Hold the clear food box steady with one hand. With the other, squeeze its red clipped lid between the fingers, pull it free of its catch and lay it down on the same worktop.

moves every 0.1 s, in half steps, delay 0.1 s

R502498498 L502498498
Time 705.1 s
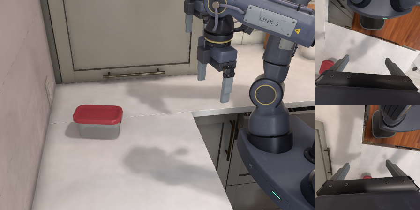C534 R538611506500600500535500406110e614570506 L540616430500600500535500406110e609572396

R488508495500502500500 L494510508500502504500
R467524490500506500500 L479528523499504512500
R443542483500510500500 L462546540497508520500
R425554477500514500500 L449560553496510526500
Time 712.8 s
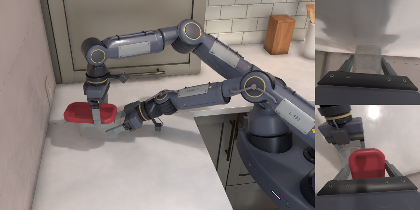C534 R458665468500600500489500401097e531607502 L462686485412547507492500400077e580627452

R502518394500508502500
R504542404500508500500
R504570432500510500500
R505588452500510500500
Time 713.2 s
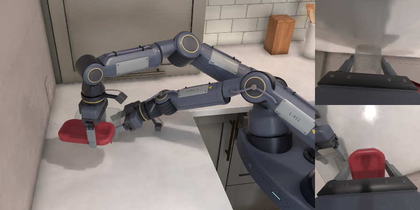C534 R458671447500600501483501402097e527613488 L462686485412547507492500400077e580627452

R503592476
R503582490498504502500
R502564496
R504542498
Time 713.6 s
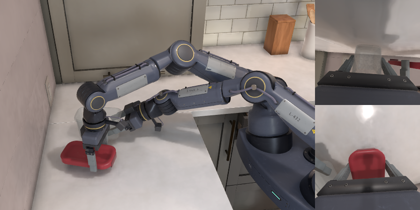C534 R458689443500600500478500402097e524619485 L462686485412547507492500400077e580627452

R504520498
hold
R502498500
hold
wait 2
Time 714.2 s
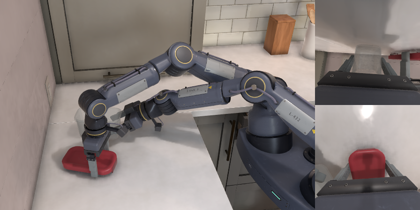C534 R459694443500600500478500402097e523621486 L462686485412547507492500400077e580627452

R502498500502500500513 L502498498500500500532
hold
R502498498
hold
hold
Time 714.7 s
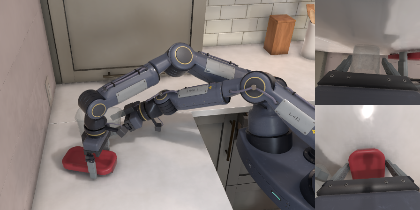C534 R458694443500600500478500402110e523621486 L462686484412547507492500400096e579627451

hold
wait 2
R504484498 L508498500
R508462498 L520496499
R512434501 L530494498
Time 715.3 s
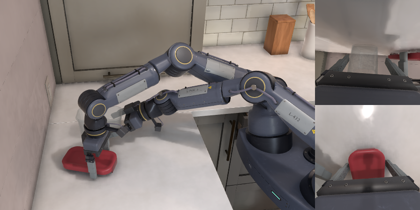C534 R459693443500600501478501402110e523620486 L462686485412547507492500400109e580627452

R518414507e515466513 L534494494
R521406517 L543494493
R524410534 L559492492
R527416548 L569486484
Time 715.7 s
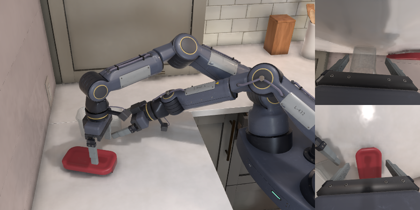C534 R461677445500600500478500402110e526613488 L468685484412547507492500400109e587623456

R528422560 L572480470
R527434558 L562478464
R519450547 L548480467
R514468527 L529486478
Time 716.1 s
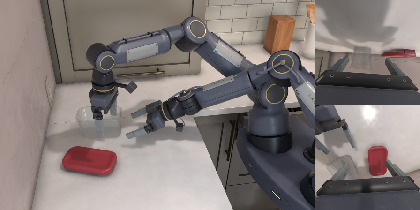C534 R466661456500600500478500402110e533603497 L482682479412547507492500400109e602617464

R507486510 L513494489
hold
hold
hold
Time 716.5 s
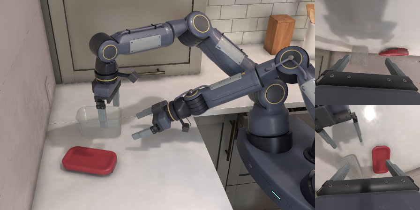C534 R468657460500600500478500402110e535600499 L486680476412547507492500400109e606616465

hold
hold
L504498500
hold
L504498500
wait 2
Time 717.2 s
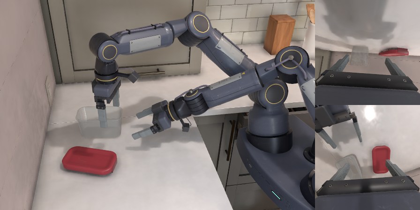C534 R468657460500600500478500402110e535600499 L486681477412547507492500400109e606616465

hold
hold
hold
hold
